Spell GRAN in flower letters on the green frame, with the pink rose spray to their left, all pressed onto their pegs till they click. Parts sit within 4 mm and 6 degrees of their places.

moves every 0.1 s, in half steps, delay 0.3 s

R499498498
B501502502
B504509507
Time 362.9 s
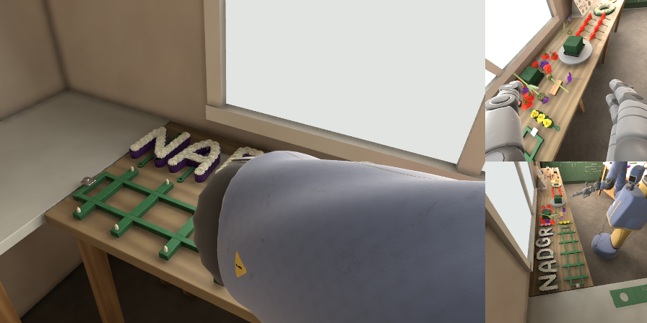C535 R575593319576563517498529404152t500408677i515590678m485590678e549495213

R496498501 B507518513
B510526519
B513534525
B516542531
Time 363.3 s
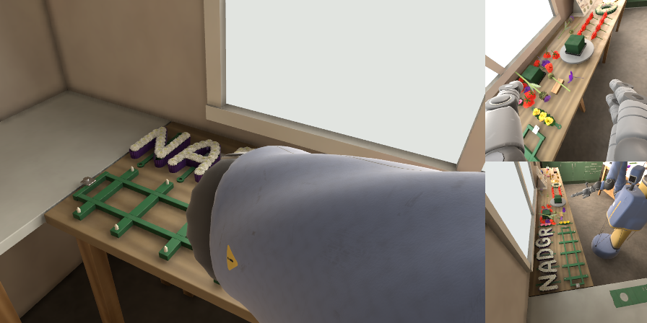C535 R572593322575563518499529404152t500408677i515590678m485590678e548495215

B518548536
B520553541
B521558544
B522562546
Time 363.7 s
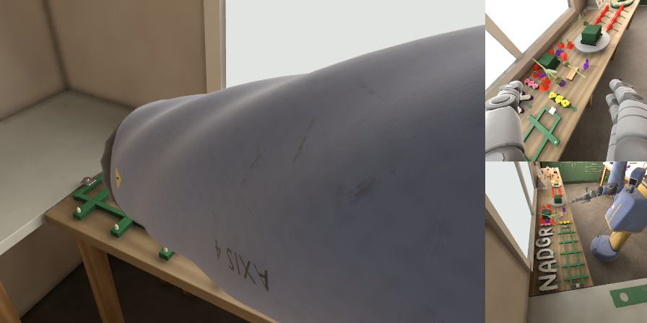C535 R546593347573563525508529405152t500408677i515590678m485590678e533495239

B523564547
B523564548
B523564548
B523563547
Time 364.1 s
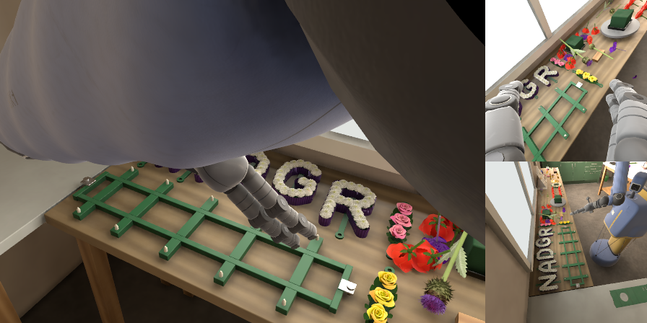C535 R512593373570563534520529406152t500408677i515590678m485590678e515495261

B521559544
B520555541
B518549537
B516543532
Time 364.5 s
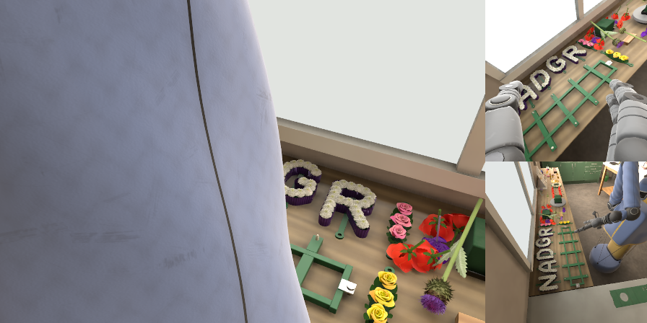C535 R467593399564563544533528410152t500408677i515590678m485590678e486495288

B514536527
B511528521
B507519515
B504511508
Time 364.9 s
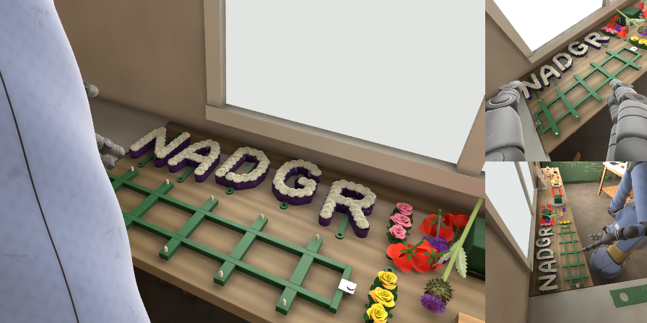C535 R432593414559563550543528414152t500408677i515590678m485590678e461495307

hold
hold
hold
hold
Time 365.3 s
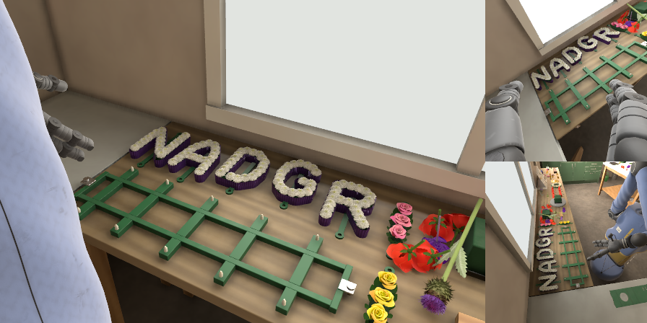C535 R419593419557563553546528416152t500408677i515590678m485590678e450494314

hold
hold
hold
R528500504498498501500t500503500i500497500m500497500e516492491
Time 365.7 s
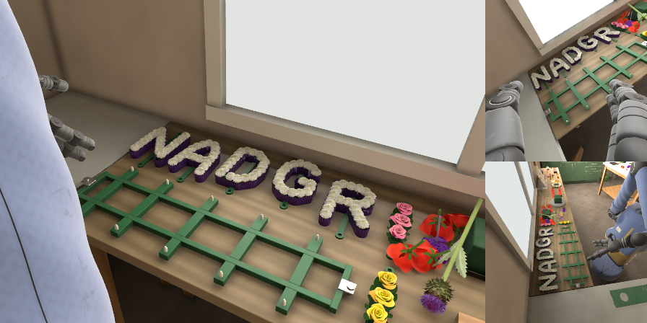C535 R419593419557563553546528416152t500408677i515590678m485590678e450495314

R560502511496496501500t500512500i500489500m500489500e547486493
R585502514492494503500i500489500m500489500e582484504
R597506518491492504500t500510499i500490499m500490499e604486510
R606506516491490504500t500508499i500490499m500490499e615490508
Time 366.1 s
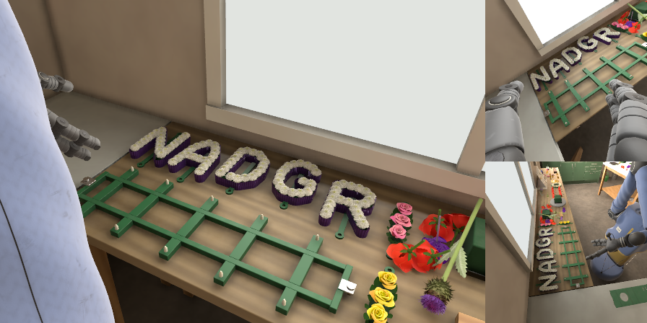C535 R426594420557564552547527416149t500413677i515585679m485585679e455493313

R605504515489488505500t500507500i500489500m500489500e620494504
R607502513488488504500t500506500i500488500m500488500e622498500
R605504512488488504500t500506500i500488500m500488500e619502497
R604506510486486505500t500507500i500488500m500488500e620506494
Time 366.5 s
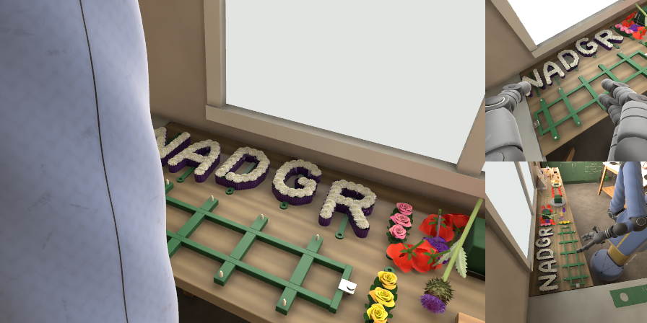C535 R445595424551569551552523418125t500425676i515573678m485573678e472491314

R604504510485486506500t500508500i500488500m500488500e620510491
R605506507485486506500t500508500i500488500m500488500e616516489
R605506507485486506500t500509500i500489500m500489500e611522486
R604504506485484503500t500509500i500495500m500495500e607524483
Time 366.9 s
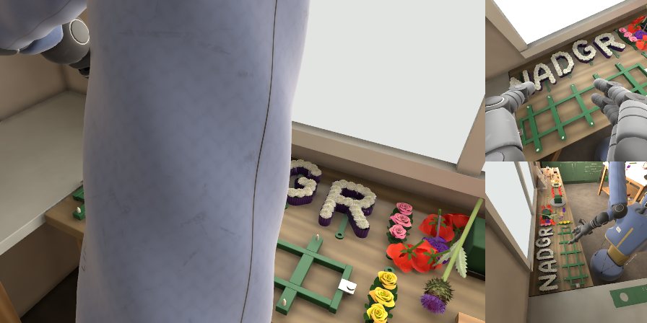C535 R469597427543576549559517421103t500433677i515558678m485558678e499491312

R604504506485484503500t500510500i500496500m500496500e603526481
R601506503485486506500t500509500
R600508501485486506500t500499500i500499500m500499500e616552496
R602508500485486506500t500508499i500492499m500492499e637576514
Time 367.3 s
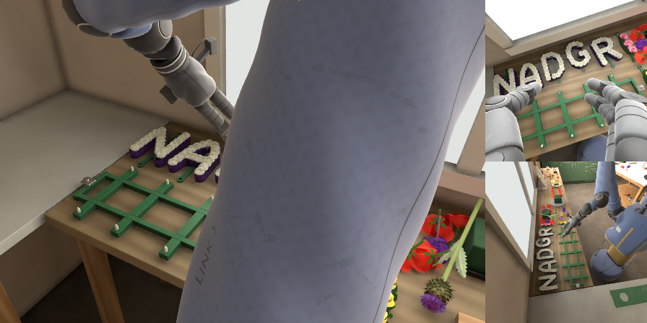C535 R495599429533584543569510428079t500445677i515547678m485547678e529496307

R607512501484486505500t500503500i500499500m500499500e628582513
R606512499485486503500t500505500
R602510497485486503500
R600508494485486503500
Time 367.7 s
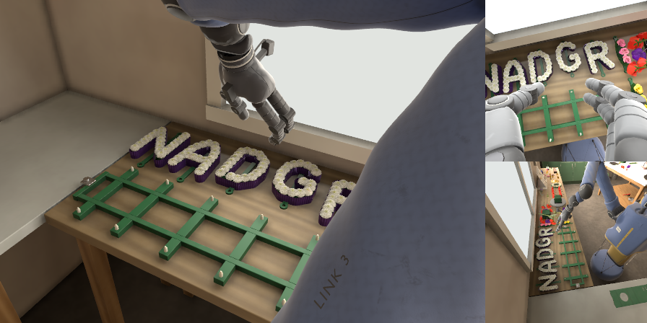C535 R515602429525590537575506434069t500451676i515543678m485543678e549506307

R602512494486486505500e547530486
R604514493488488504500e539526486
R603514491490490503500
R600518491490490503500e551548502
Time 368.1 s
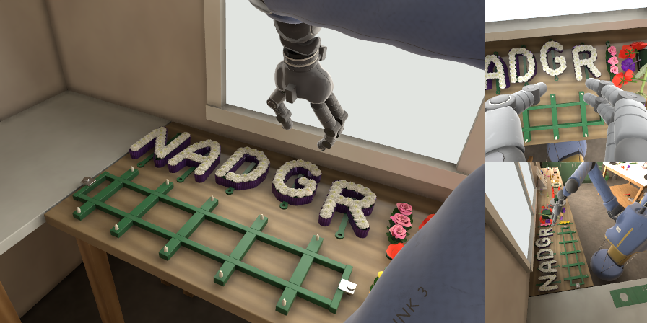C535 R539605428518594529582502443069t500453677i515544678m485544678e566516304

R602522490490490503500e552552507
R603526489491492502500
R598526485493494500500
R594532483
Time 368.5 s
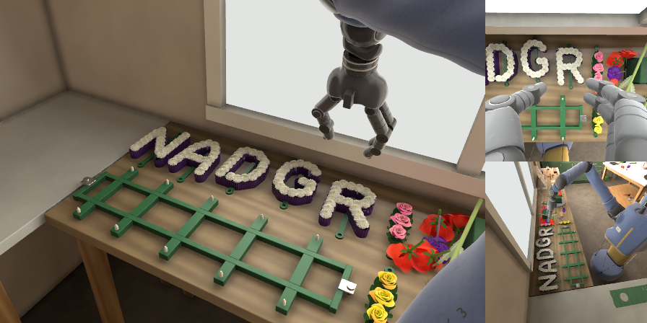C535 R562609427512597522587501450069t500453677i515545678m485545678e576523301

R590542484
R578552485e533536491
R558558487e536546496
R531552492e541556502
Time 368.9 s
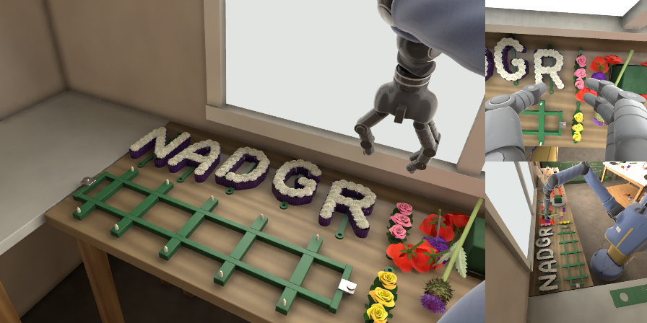C535 R587618424510598518588500453069t500453677i515545678m485545678e586534299

R512544496e534548505
R500524497
hold
R496496498
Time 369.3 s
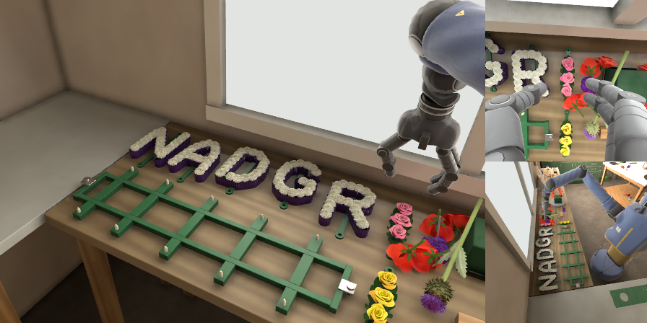C535 R595629422510598518588499453069t500453677i515545678m485545678e592541298

hold
hold
hold
R496494498
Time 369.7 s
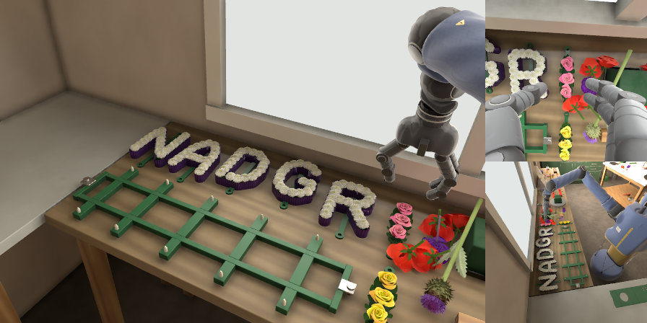C535 R596632422511598518588499453069t500453677i515545678m485545678e594543297

R493492498
hold
hold
hold
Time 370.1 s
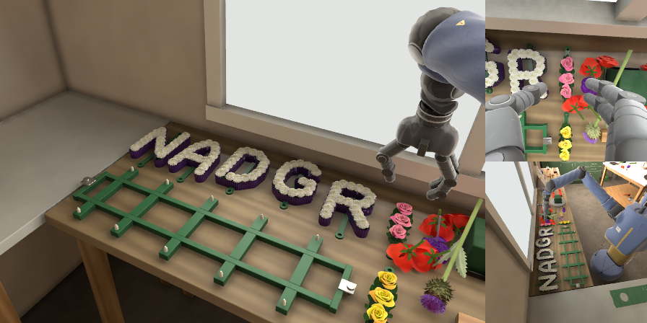C535 R595631422510598518588499453069t500453677i515545678m485545678e594543297

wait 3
R497518500500498500500
R497540502
R498554504500496500500
R495560504500496500500e522544513
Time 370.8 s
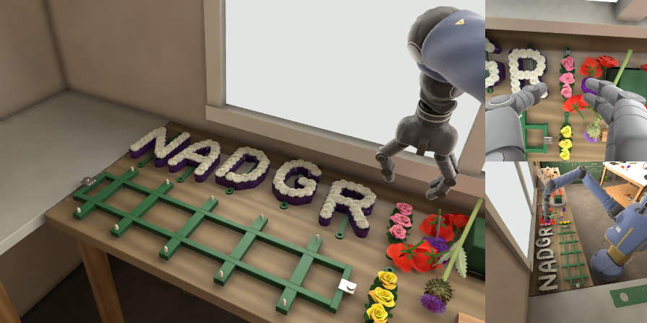C535 R595633422510598518589499454069t500453677i515545678m485545678e594544298

R496564501e529558513
R497564500
R499560498
R496552498e520544507
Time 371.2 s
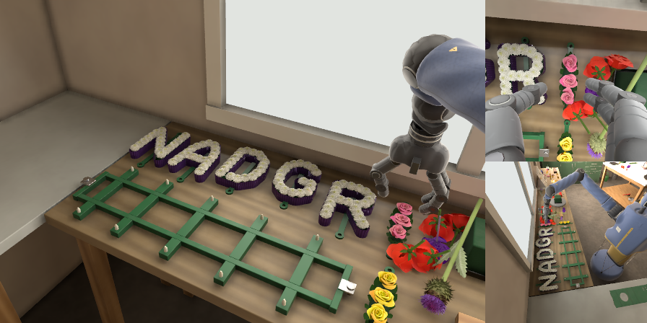C535 R595647423510598518590499456069t500453677i515545678m485545678e599552300

R496544498500498500500e523552508
R498538497
R499528498
R497516500
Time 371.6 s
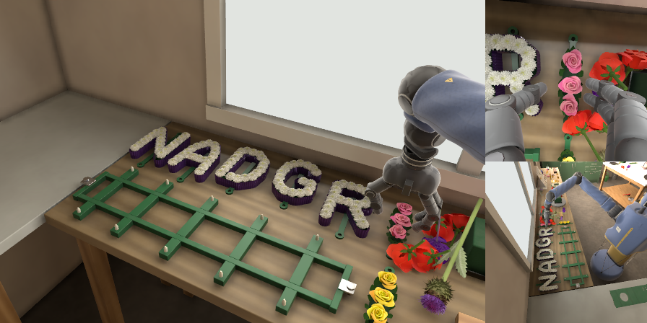C535 R595659423510598518590499456069t500453677i515545678m485545678e603562301

R497506500
hold
hold
R499496498t500504500i500496500m500496500
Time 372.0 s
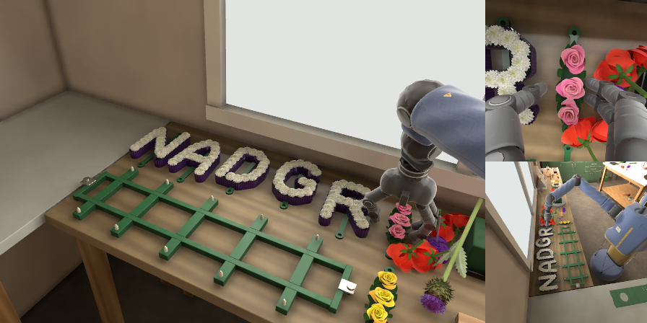C535 R595664423510598518590499456069t500453677i515545678m485545678e604564302

R499492498t500505500i500495500m500495500
Rt500505500i500495500
Rt500505500i500495500m500495500
Rt500505500i500495500m500495500
Rt500505500i500495500m500495500
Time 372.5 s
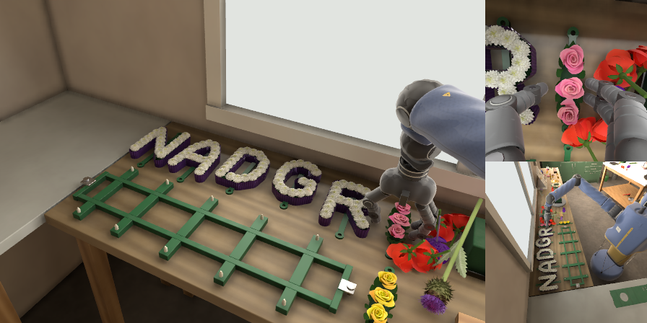C535 R595664423510598518590499456062t500457677i515542678m485542678e604564302

Rt500505500i500495500m500495500
Rt500505500i500495500m500495500
Rt500501500i500499500m500495500
Rt500501500m500501500
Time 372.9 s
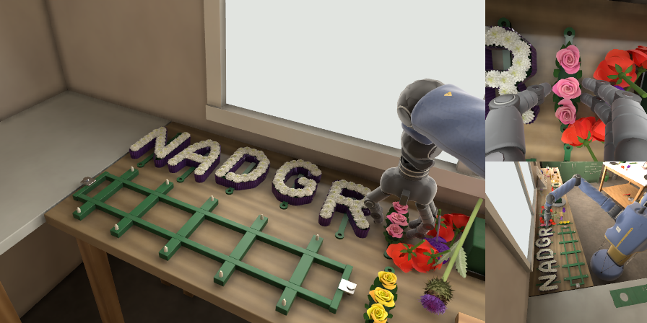C535 R595663423510598518590499456051t500462677i515537678m485536678e604564302

Rt500510498i500493499m500495499
Rt500519494i500486496m500488497
Rt500525492i500480495m500482495
Rm500482495
R496496498500502500500i500479495m500481495
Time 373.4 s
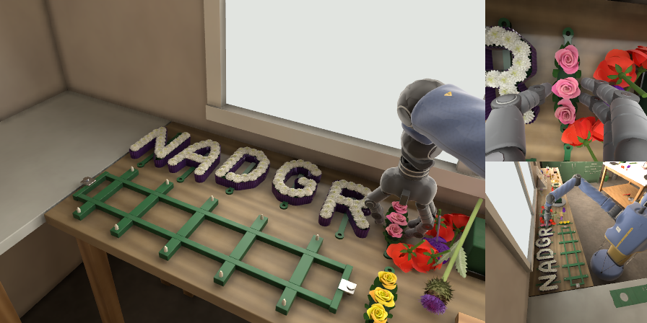C535 R595663423510598518590499456048t500464677i515536678m485534678e604564302

R493494500502514499500
R491494504502524499500
R490492507500528500500
R489490508500528500500
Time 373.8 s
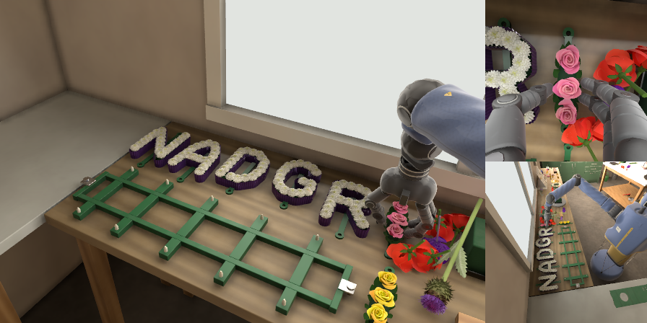C535 R595663423510598518590499456045t500467676i515535678m485533678e604564302

R489482505500518500500
R491470504
R494450502
R490432500e486472501
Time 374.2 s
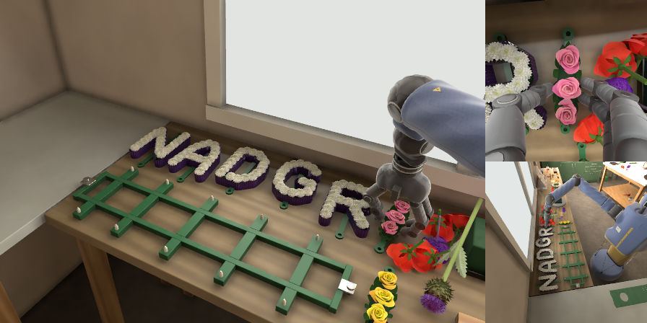C535 R593662425513598516578499437045t500467676i515535678m485533678e602563306

R470422502e478462507
R445422506
R421442511
R402466515
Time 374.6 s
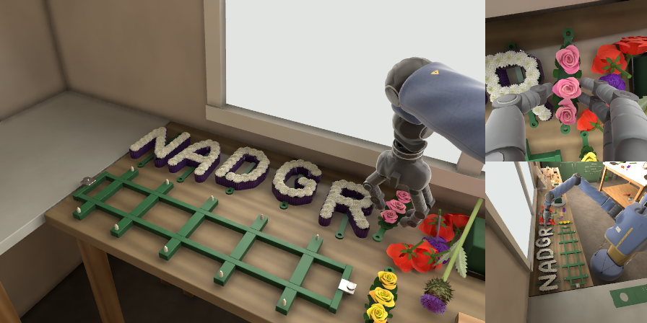C535 R591651426513598516577500437045t500467676i515535678m485533678e598556306

R393486514499498498500e467478539
R391492513500496500500e464474539
R391494513e452458536
R393494514500496503500e450462537
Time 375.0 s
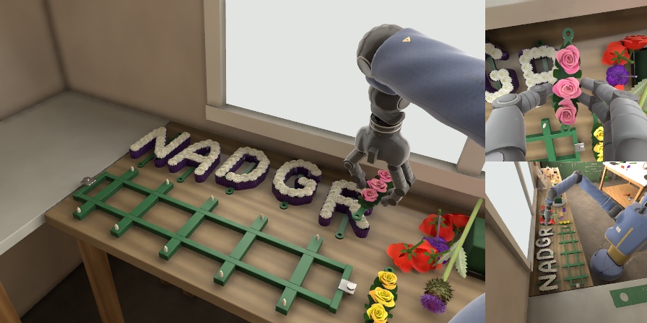C535 R573641429514598516578499437045t500467676i515535678m485533678e591549313

R393494514500494500500e458478541
R392498512e462488546
R392498515501496502500e460490547
R392496515500494503500e457490546
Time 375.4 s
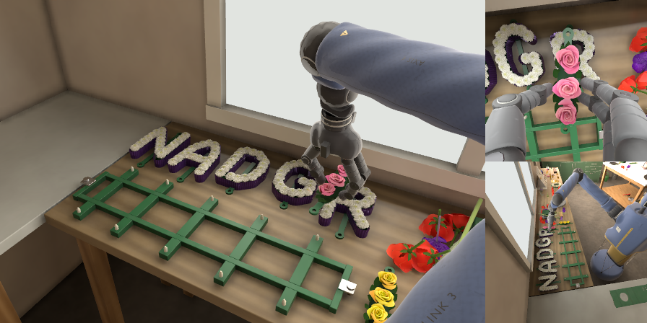C535 R550640432514598516579499439045t500467676i515535678m485533678e580541321

R392494515500494503500e453490547
R391496513501496502500e451492548
R392498512500496500500e448494548
R392496512500494500500e446494547
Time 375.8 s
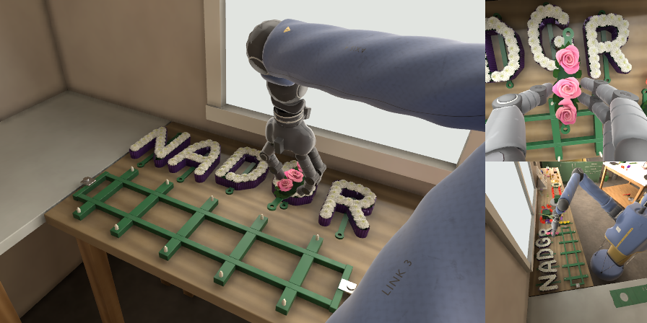C535 R526641435513598516582499442045t500467676i515535678m485533678e570537331

R392496512501494502500e443494547
R392496515501494502500e443496547
R393498514e438498548
R392496515500496500500e434498546
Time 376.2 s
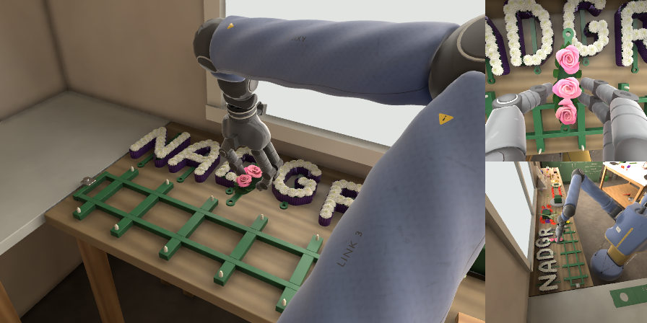C535 R505641438513598516583498445045t500467676i515535678m485533678e560535339

R391496513500496500500e432500545
R392496512501496502500e430500544
R393498514501496502500e419486532
R393496514501496502500e405474523
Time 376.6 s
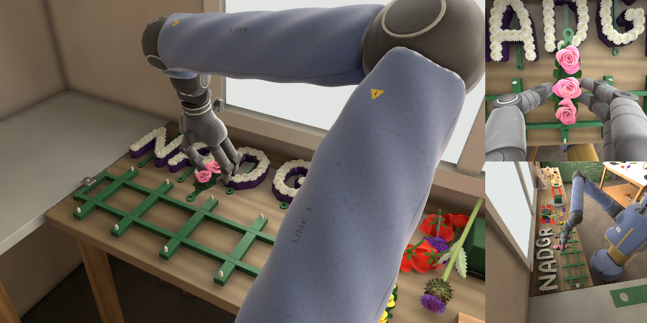C535 R482641441512598517585499447045t500467676i515535678m485533678e545533349

R391496513e407486526
R391496513500498500500
R393498514500498500500
R393498514
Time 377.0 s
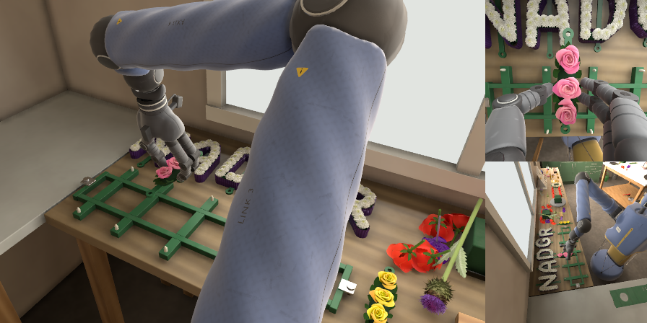C535 R455641445511598517587499450045t500467676i515535678m485533678e520529358

R392502512
R395508513
R409522512e426522527
R432534508
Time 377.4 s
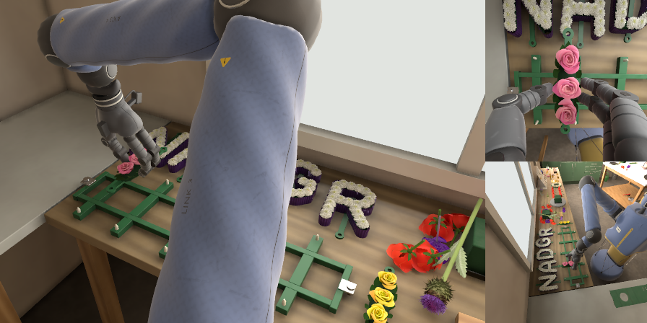C535 R432641448511598517587498451045t500467676i515535678m485533678e501531365

R462540503
R487536499
R499520498
R500504497
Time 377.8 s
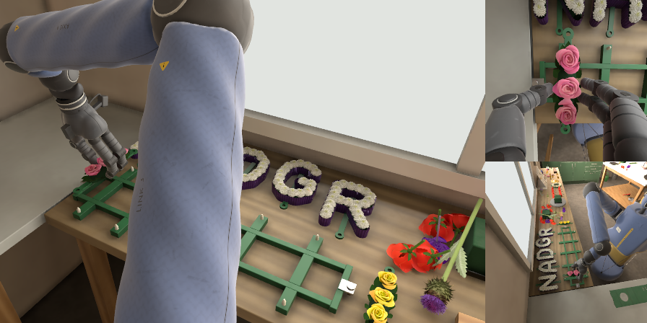C535 R416646451511598517587498451045t500467676i515535678m485533678e489534369

hold
hold
hold
hold
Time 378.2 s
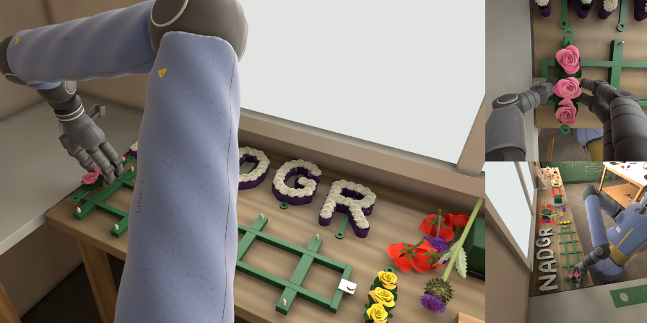C535 R414651451511598517587499451045t500467676i515535678m485533678e489537371

hold
R500506493503498500500t500529489i500474491m500476492
R500514490t500531489i500472491m500474492
R500518493
R499520498t500531488
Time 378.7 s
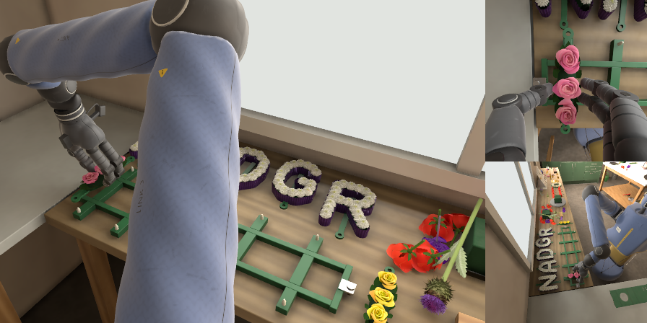C535 R414651451511598517587499451045t500467676i515535678m485533678e489537371

R499522498
R498522497
R498522497
R497520500
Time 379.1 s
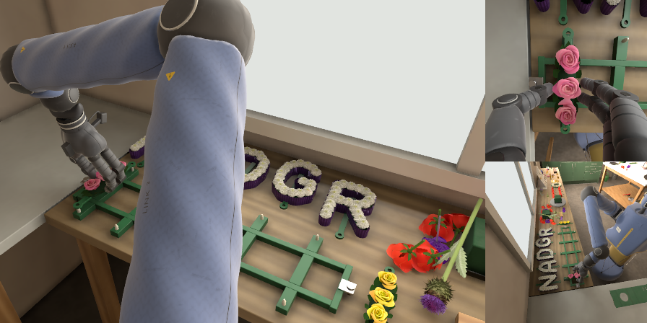C535 R415657450510598518587500451044t500467676i515535678m485533678e491540373

R497518500
R499524498
R499524498t500532488i500473492m500475493
hold
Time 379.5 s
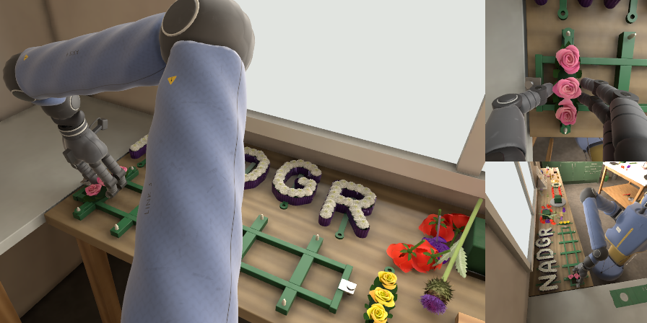C535 R414660450511598519587500451044t500467676i515535678m485533677e491541374

hold
R500506500
R499492498
R499490498
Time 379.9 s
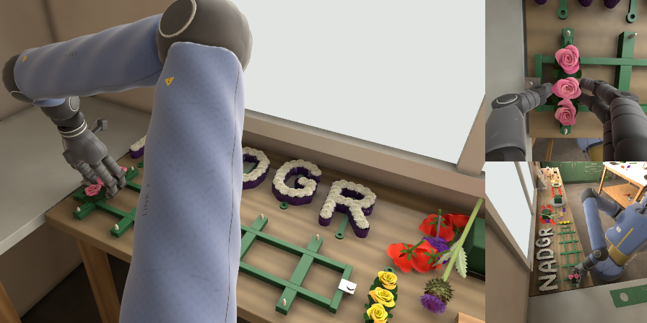C535 R414660450511598518587499451044t500466676i515534677m485532677e490542374

R499492498501500502500
hold
hold
R499494498t500517495i500487497m500487497
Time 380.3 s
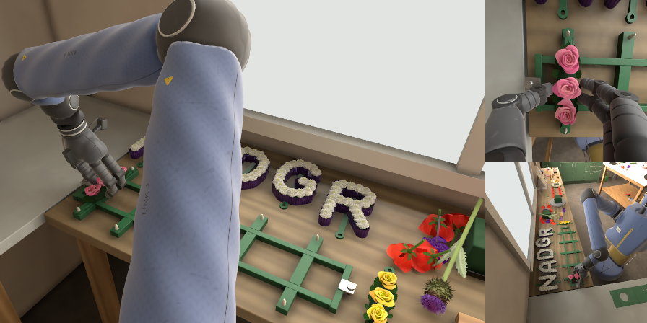C535 R414660450512598518588498452044t500466676i515534678m485532677e490541374

R499496498t500501500i500499500m500499500
R499498498t500499500i500501500m500501500
Rt500498500i500503500m500503500
Rt500497500i500504500m500504500
Rt500496500i500505500m500505500
Rt500496500i500503500m500504500
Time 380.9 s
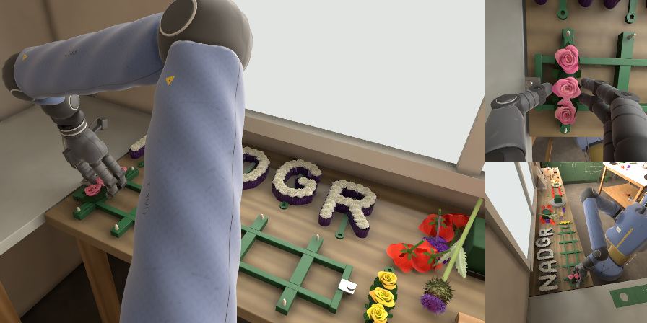C535 R415660450511598518588499452049t500463677i515536678m485534678e490541374

Ri500501500m500503500
hold
hold
hold
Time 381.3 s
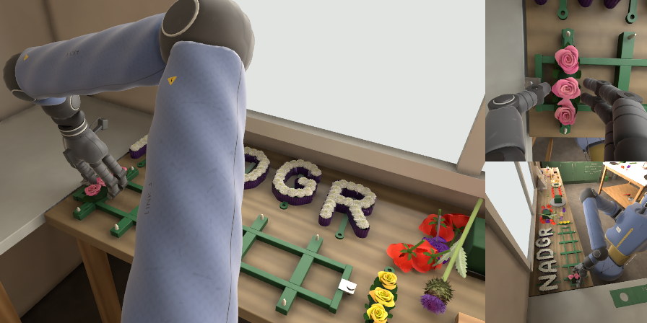C535 R415660450511598518588499452058t500459677i515540678m485540678e491541374

R498472497t500491500i500508500m500509500
R500444497t500483500i500517500m500517500e493472480
R516424501t500476500i500524500m500524500
R534424502502498499500t500477500i500524500m500524500
R564442505
R587464510502498499500
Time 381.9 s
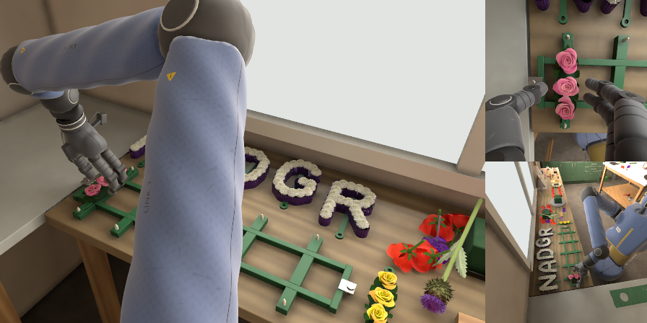C535 R415654450511598518588499452074t500451677i515547678m485547678e490538371

R598482512502496499500
R599492509503494498500
R598496508503496498500e570496481
R596496509503496498500e566496479
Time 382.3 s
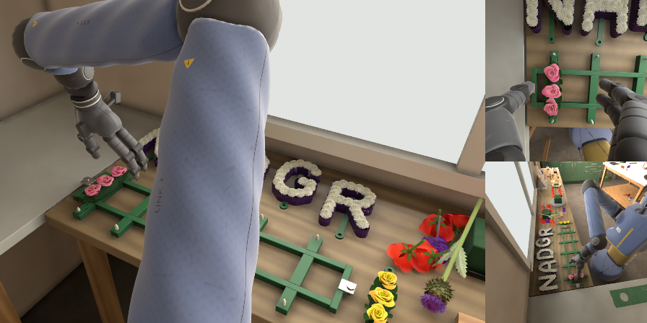C535 R428642451511597520588500453119t500429677i515570678m485570678e500531365

R597498511503494498500e566502479
R597500511503494498500e569506479
R599498509505496496500e568506477
R597496511506496498500e567506476
